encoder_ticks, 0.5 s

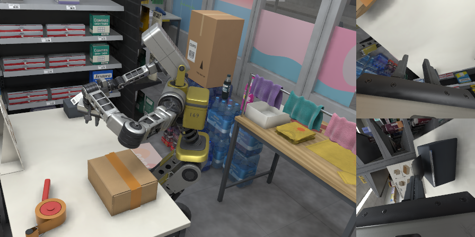R joints 87 64 -111 95 -127 -12 -58, 591 -230 126, 76 61 -23, -18 -14 -97, 0. L joints 110 74 -92 115 -66 83 -48, 390 249 212, 12 -38 -92, 99 0 13, 36. Torso joints 329. Base. Camera -79 1512 956, 6 -89 -46, -99 -12 12
3042,2773,785,3128,602,1913,1388,0,3298,2890,999,3361,1294,2987,1498,36,329,0,0,2048

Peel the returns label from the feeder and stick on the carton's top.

2945,2819,950,3210,687,1954,1267,0,3298,2889,999,3360,1294,2987,1498,36,329,0,0,2048
